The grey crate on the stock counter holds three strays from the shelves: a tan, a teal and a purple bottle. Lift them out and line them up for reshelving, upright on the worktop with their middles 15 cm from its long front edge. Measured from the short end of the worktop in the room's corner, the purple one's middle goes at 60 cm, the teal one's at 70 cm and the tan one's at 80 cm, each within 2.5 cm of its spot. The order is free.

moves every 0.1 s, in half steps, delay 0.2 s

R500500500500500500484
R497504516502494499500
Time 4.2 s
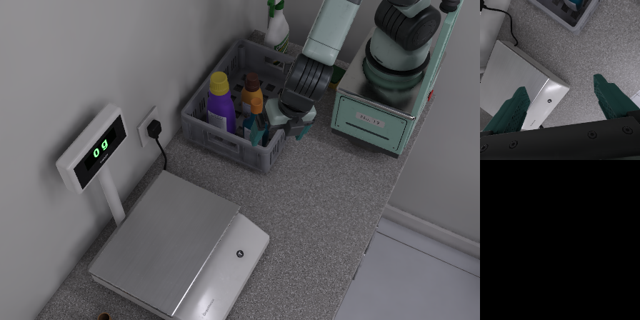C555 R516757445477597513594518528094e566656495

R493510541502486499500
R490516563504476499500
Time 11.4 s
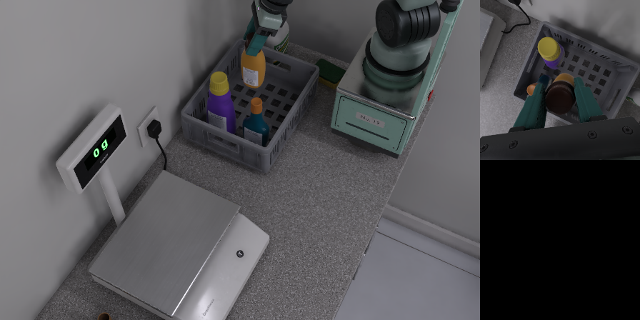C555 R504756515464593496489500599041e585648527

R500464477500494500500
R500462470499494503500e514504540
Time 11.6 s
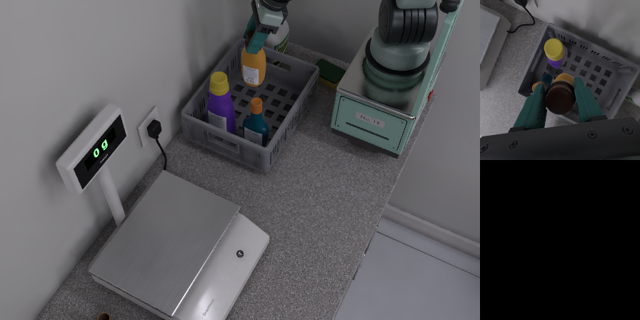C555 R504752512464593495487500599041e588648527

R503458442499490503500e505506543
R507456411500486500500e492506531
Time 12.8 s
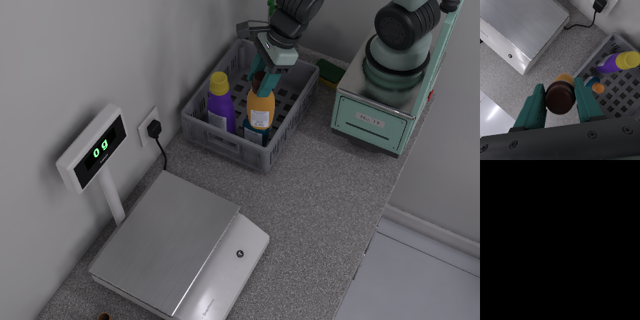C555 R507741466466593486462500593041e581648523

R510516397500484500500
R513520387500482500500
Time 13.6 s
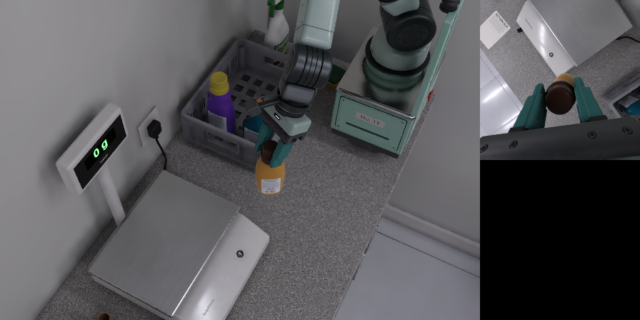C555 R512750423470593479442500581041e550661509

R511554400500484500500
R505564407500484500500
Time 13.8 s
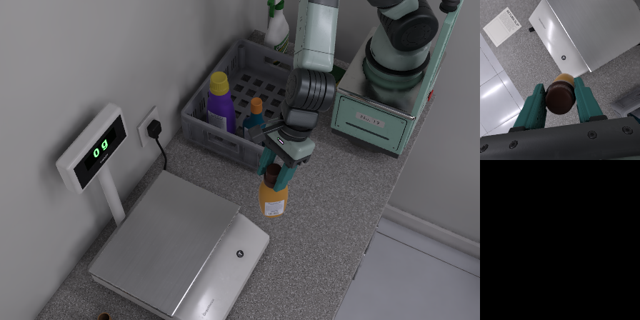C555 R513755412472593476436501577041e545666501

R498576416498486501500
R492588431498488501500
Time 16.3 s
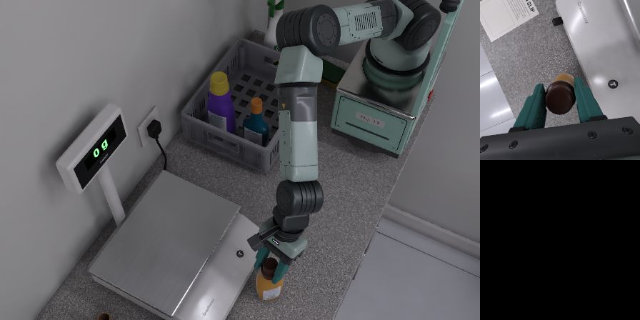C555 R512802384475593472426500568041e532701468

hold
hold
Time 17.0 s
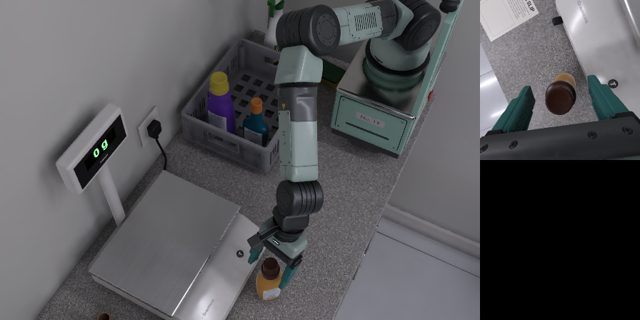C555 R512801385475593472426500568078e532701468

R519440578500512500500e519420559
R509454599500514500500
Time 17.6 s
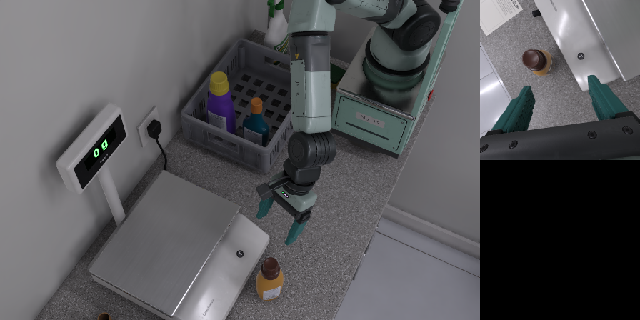C555 R516785406472592474433500575078e537679484

R489488612500518500500
R488490615501520502500
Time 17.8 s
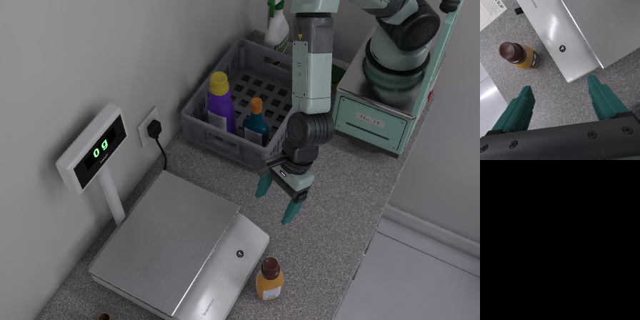C555 R515784418470592476438500579078e540673491

R488490610501520502500
R488490615500520500500
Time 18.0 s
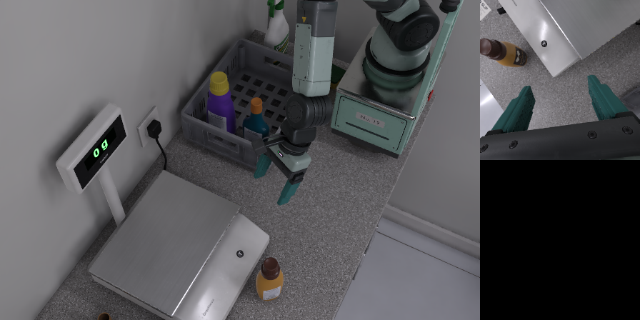C555 R514782430468592478444501583078e544668497

R488490615500520500500
R488490615500520500500
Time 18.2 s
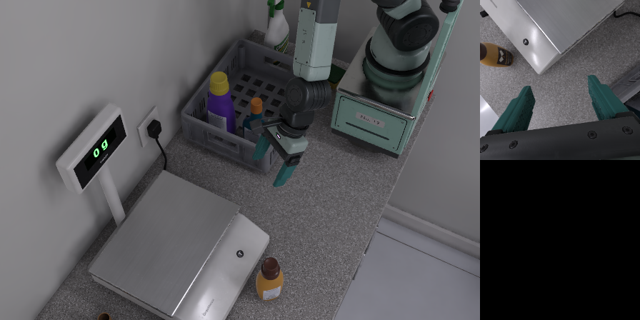C555 R513781442466592480450500587078e548663502

R489490612501518502500
R488490615501518502500
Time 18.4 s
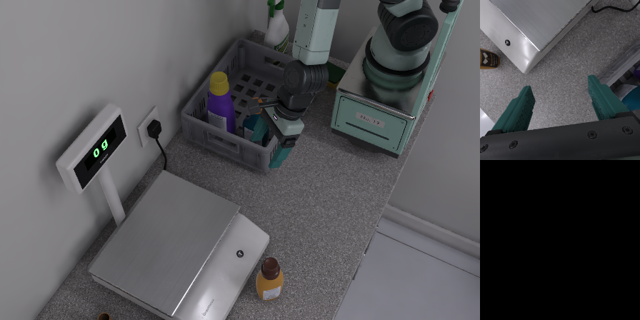C555 R511780454464592482457501590078e553660507

R488490615500516500500
R488490610500514500500
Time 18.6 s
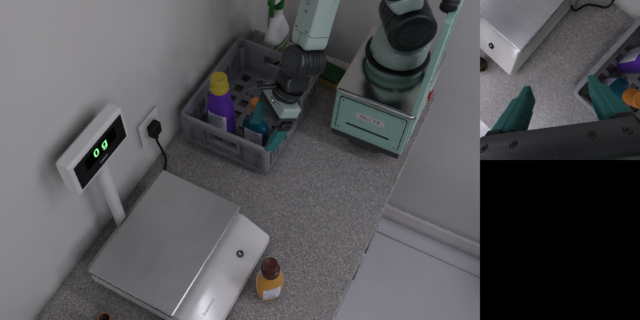C555 R510779466463592485463500593078e557657511

R489490601502512499500
R492492579503510501500
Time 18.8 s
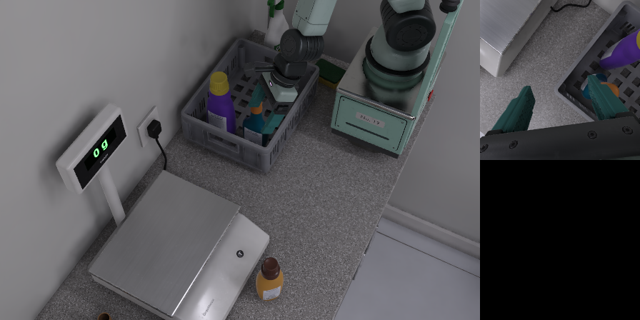C555 R509778478462591487468501595078e562654515

R495496553
R499498522500502500500
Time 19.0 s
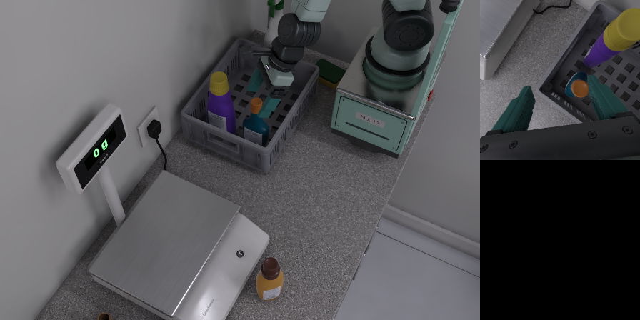C555 R508777489461592488473501596078e565653518

R499500504
hold
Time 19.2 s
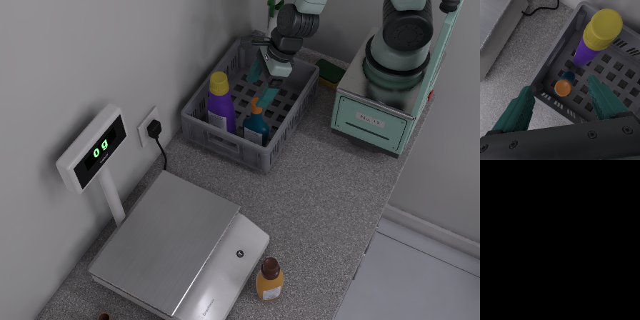C555 R507776495461591490475500597078e567652520

hold
hold
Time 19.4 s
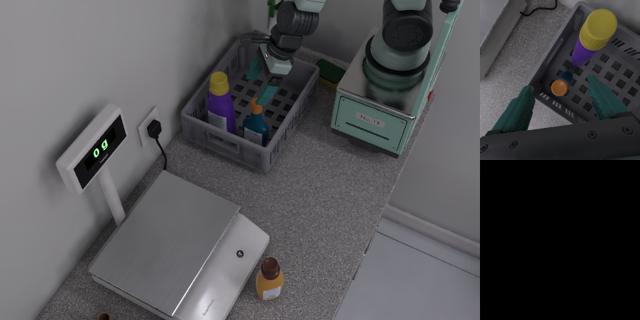C555 R507776496461591490475500597078e567652520

R499520498
R496540495
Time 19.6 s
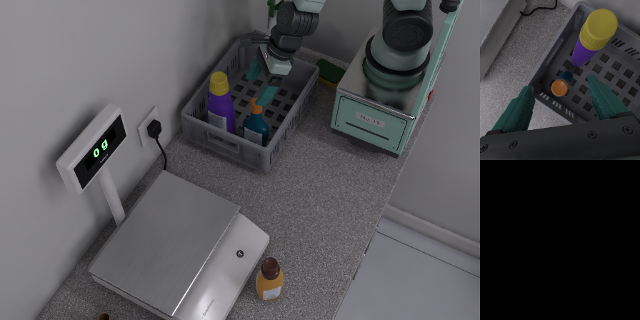C555 R507776496461591490475500597078e567652520

R494560494
R493568492
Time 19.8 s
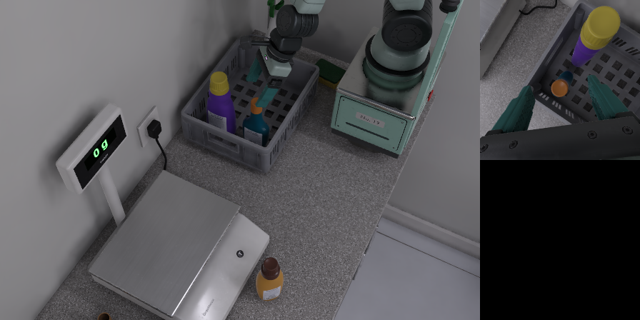C555 R507779496461592490475500597078e565653521

R495560493
R496542495
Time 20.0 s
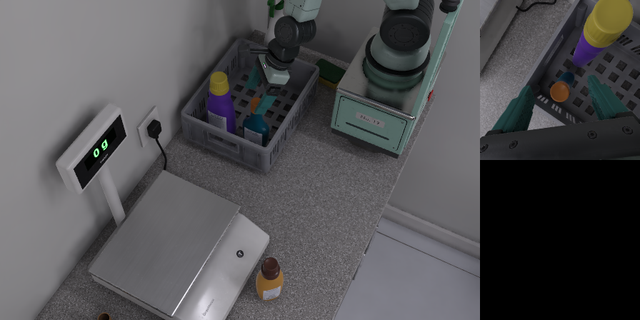C555 R506785495461592490475500597078e556657526

R497520499501500502500
hold
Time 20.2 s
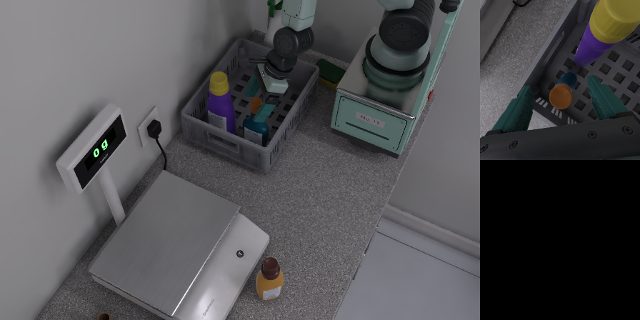C555 R506791494461592490475500597078e547663531

hold
hold
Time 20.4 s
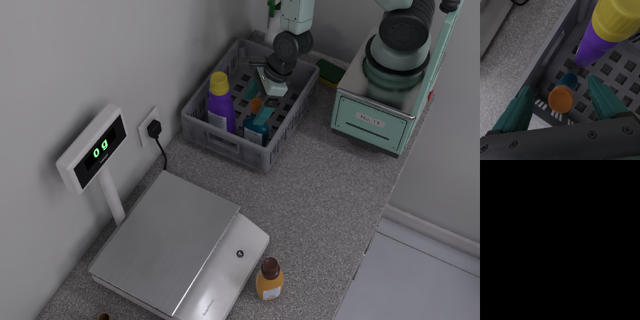C555 R506793494460591490475500597078e543666533

R500500500500500500460
R500500500500500500460
R500500500500500500460
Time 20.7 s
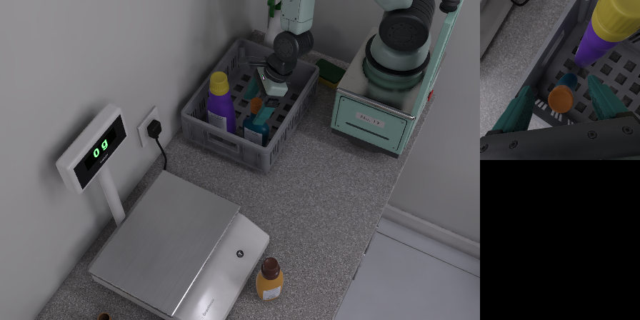C555 R506793494460591490475500597078e543666533

R500500500500500500460
R500500500500500500460
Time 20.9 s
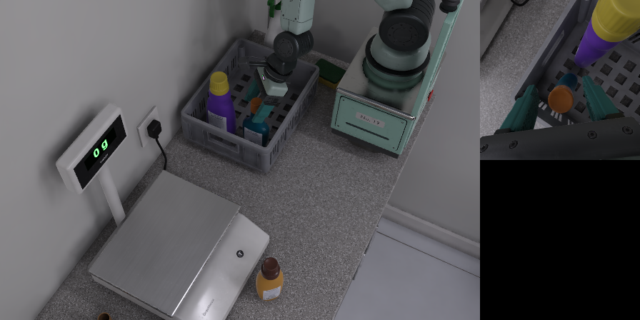C555 R506793494460591490475500597057e543666533

R500500500500500500464
hold
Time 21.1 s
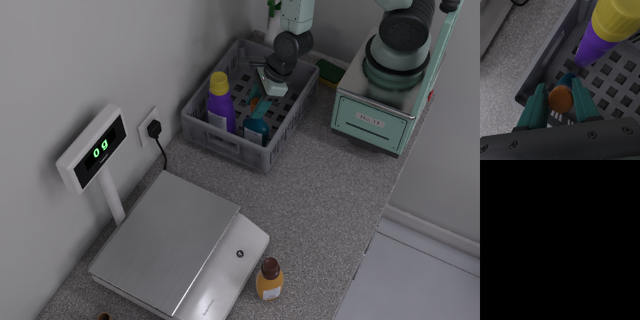C555 R505793494460591490475500597031e543666533

hold
R500488500
R500464500
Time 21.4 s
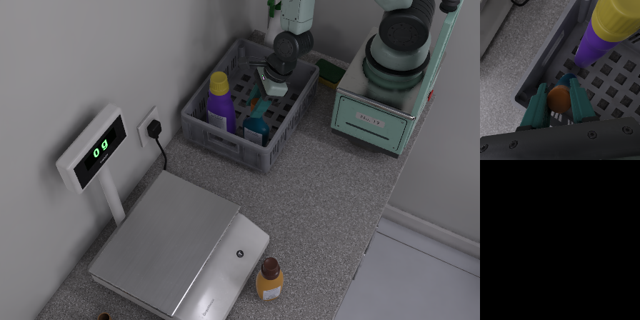C555 R505793494460591490475500597030e543666533

R499450503
R501450502
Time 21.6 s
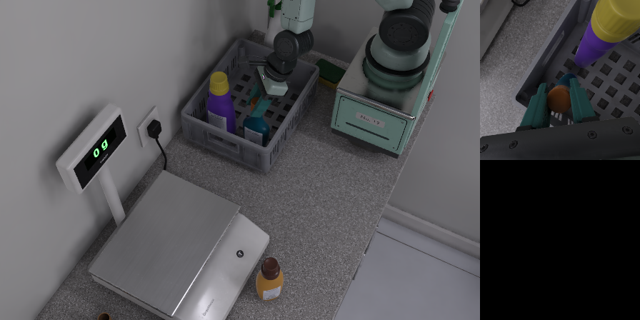C555 R506791494460591490475500597030e544665532

R501460502
R500462500
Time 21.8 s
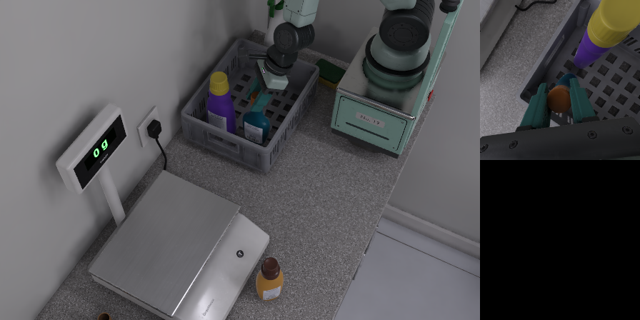C555 R506786494460591490475500597030e551660529

R500464500
R501464502e549478470
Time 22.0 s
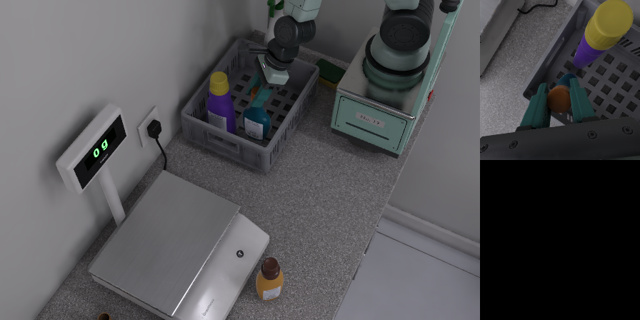C555 R506782495460591490475500597030e557657526

R500460500e546482481
R499458498500498500500e540486505
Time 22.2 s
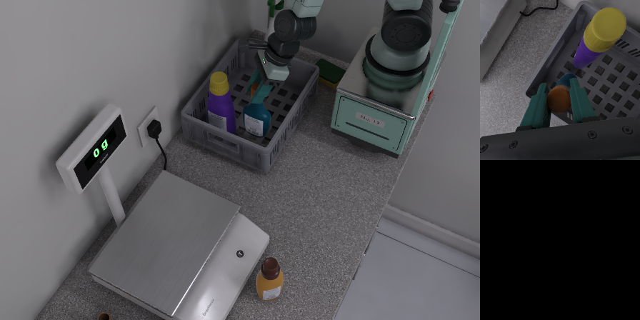C555 R506778495460591490475500597030e562654523

R502458495500496500500
R504458494500496500500
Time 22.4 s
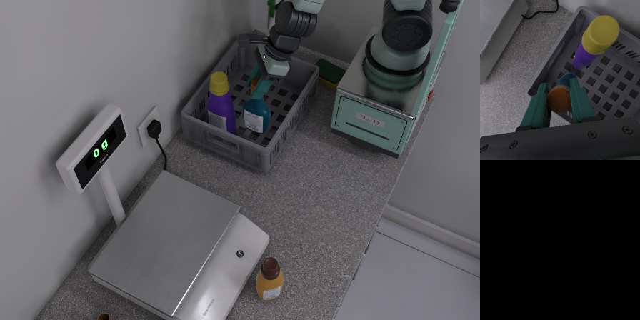C555 R506774494460591490475500597030e567652520

R504456492500496500500
R503456490499494498500
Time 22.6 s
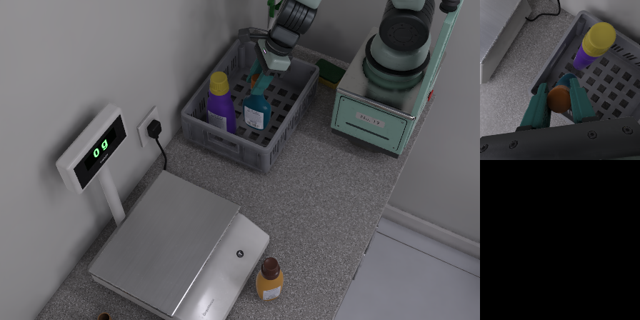C555 R506769494460591489474500597030e571651522

R508456476499492498500
R515454459500488500500
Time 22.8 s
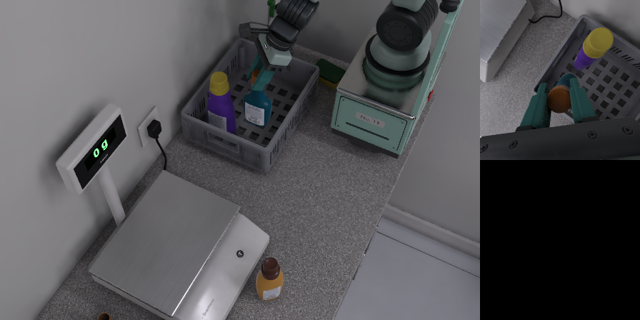C555 R506765493460591489472500596030e575650525

R519450447500486500500
R525458427500482500500e527496493
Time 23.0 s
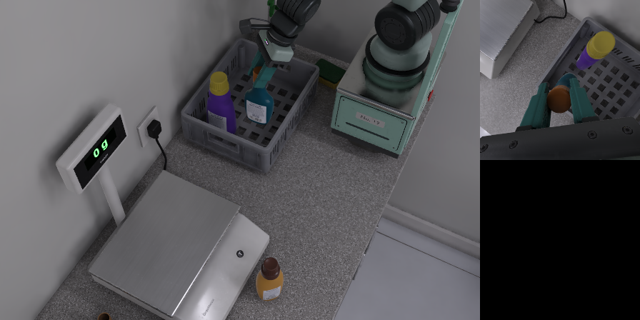C555 R507760490461591488470500595030e579649526

R532466406498478501500e501500508
R537476389498476501500e480504509
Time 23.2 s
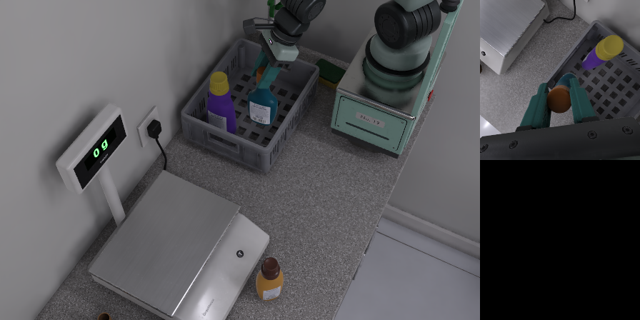C555 R509755485462591486465499594030e584648524

R538484387497474499500e466506499
R538494391499474498500e449510495
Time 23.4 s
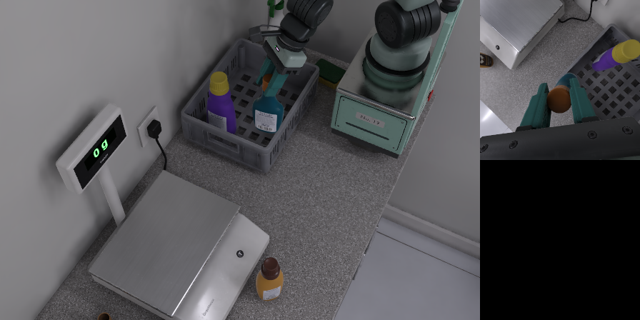C555 R513752474463591483457499590030e585648524

R537500394500474500500e438514488
R535506394500474500500
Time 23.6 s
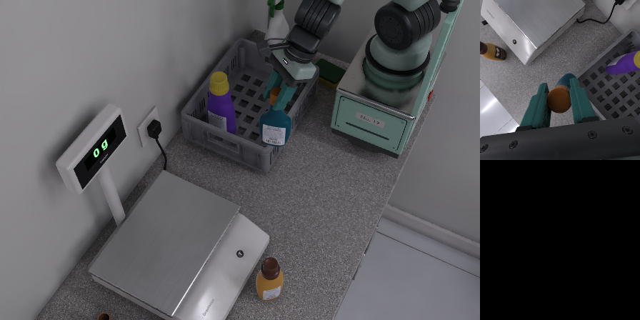C555 R517751462465591479448500586030e582648524

R536510392498474501500
R536516392498474501500
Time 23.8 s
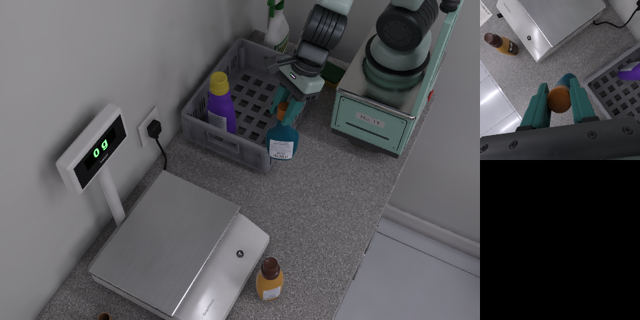C555 R521751451467591476441500581030e575650523

R533522391500474500500
R526534395500476500500
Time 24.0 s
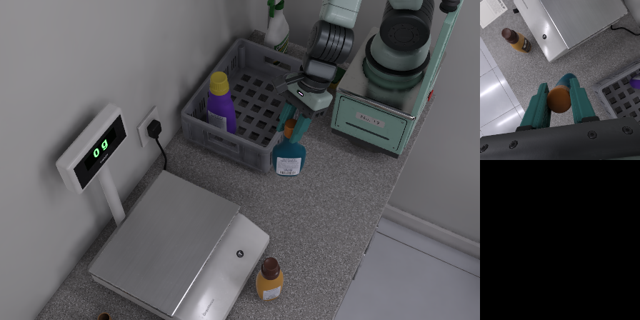C555 R524753440469591473434500575030e569652519

R515550399499476498500
R504568409499478498500
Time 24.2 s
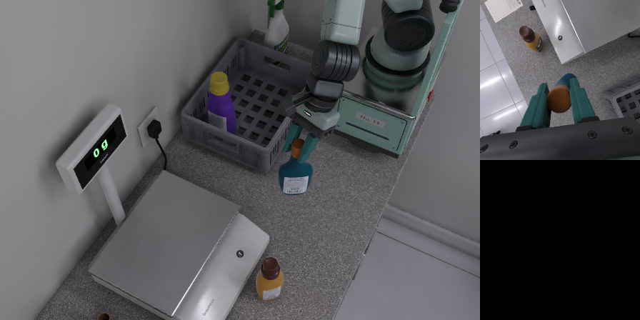C555 R527755428472592471427500568030e561655513

R491582427498480501500
R484594442498484501500
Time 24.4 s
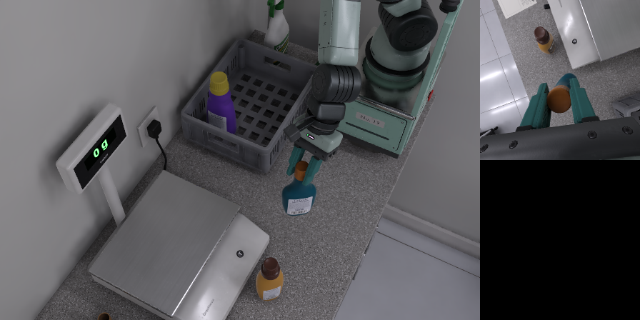C555 R528762418475592469421500562030e552660505

R480600461
R482596474
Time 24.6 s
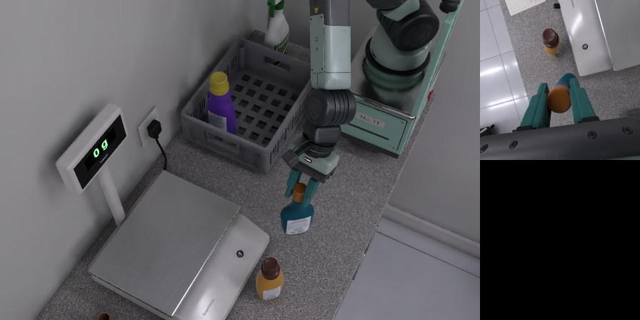C555 R527771411477591467417500556030e545667497

R492574488
R497548497
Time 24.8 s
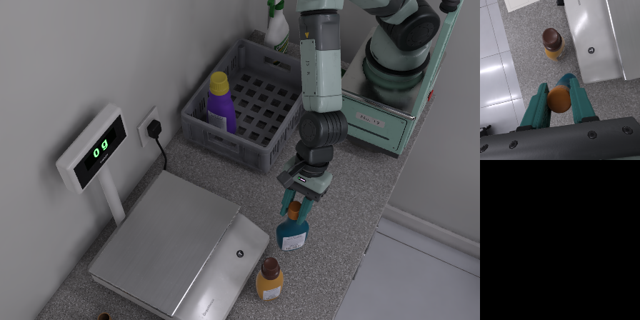C555 R525782407478592466416500555030e540674490

R498520501500498500500
hold
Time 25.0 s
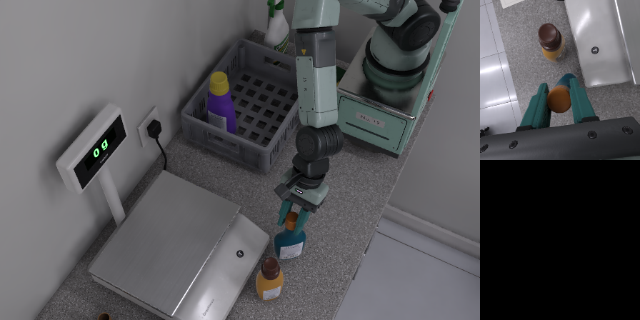C555 R524790406478591466416500555030e538678484

hold
hold
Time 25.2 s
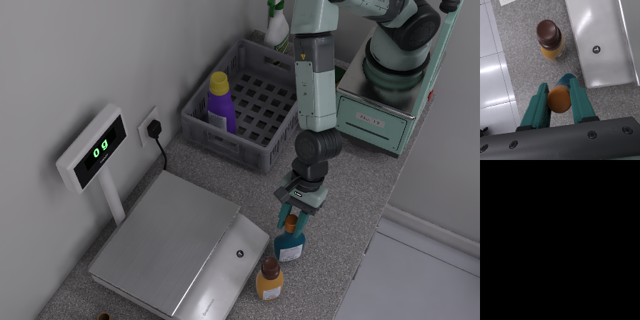C555 R524791406478592466416500554030e537680483

R501512502
R500524500500502500500
R502526499
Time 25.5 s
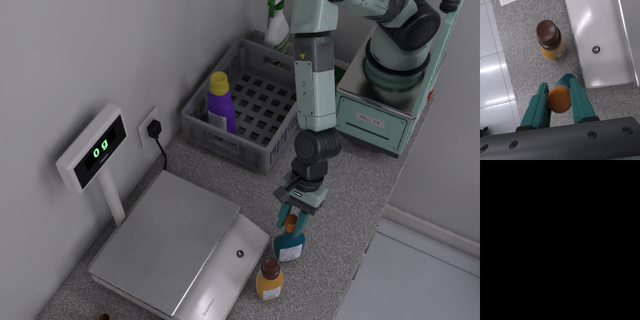C555 R524791406478592466416500554030e537680483

R502516499
hold
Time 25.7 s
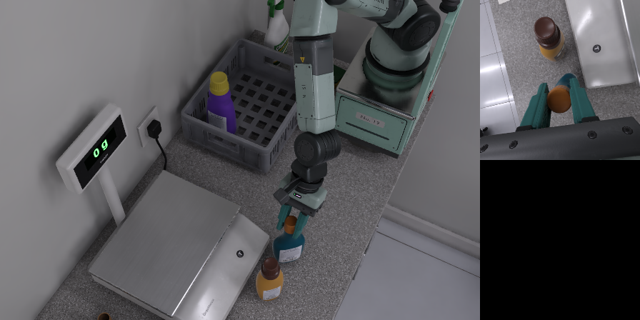C555 R524794406478592466416500555030e537681482

hold
hold
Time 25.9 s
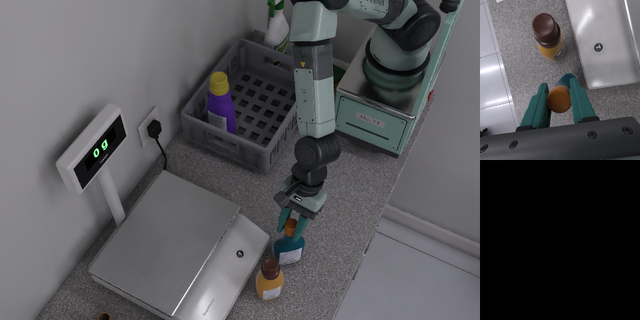C555 R524796406478592466416500555030e537682480

R500502500500500500540
R500502500500500500540
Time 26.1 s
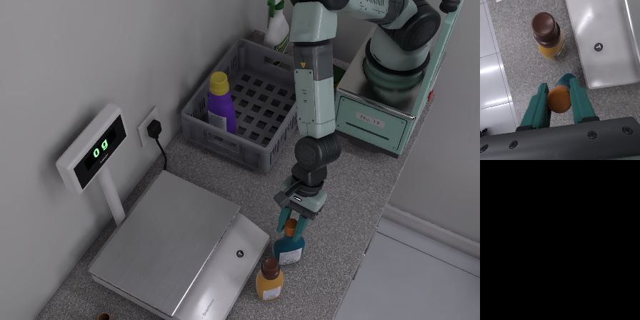C555 R524796406478591466416500555030e537682480

R500502500500500500540
R500502500500500500540
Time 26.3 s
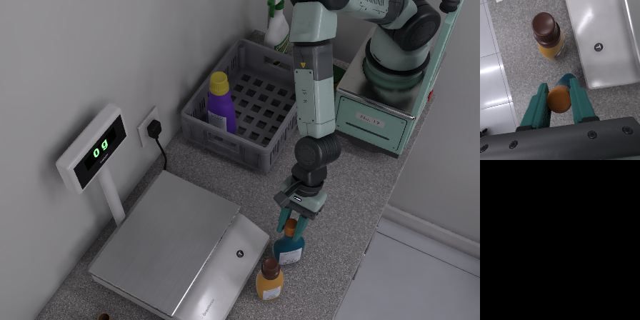C555 R524796406478591466416500555032e537682480

R500500500500500500532
hold
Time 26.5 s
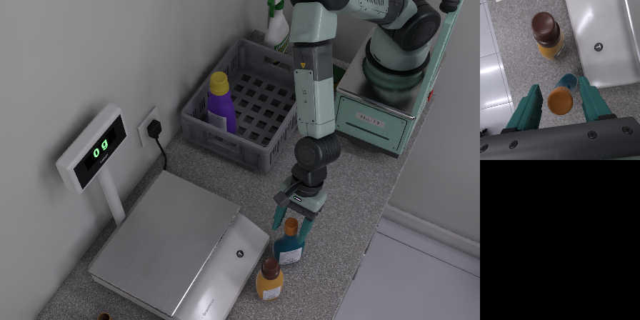C555 R524796406478591466416500555061e537682480

hold
hold
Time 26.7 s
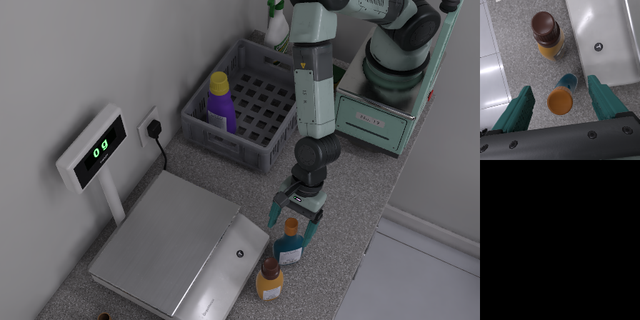C555 R524796406478591466416500555085e537682480

R501496502
R506478511
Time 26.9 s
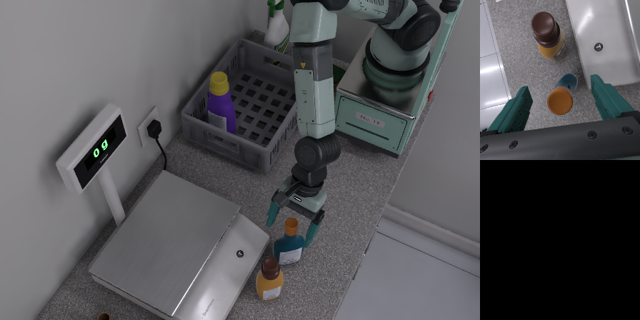C555 R524796406478591466416500555086e537682480

R511456524
R507440549500506500500
